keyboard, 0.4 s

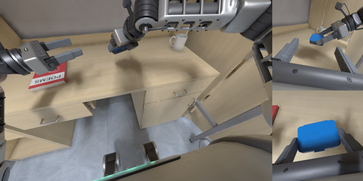R -73 191 423, -47 65 60, 78 -1 62, 91. L -218 144 312, 72 2 69, 69 4 -72, 86. Camera 347, 0 77 64, 100 0 0

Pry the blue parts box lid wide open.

R> a33 r27 s9 q13 x10 L> d27 f26 w15 k1 q9 l2
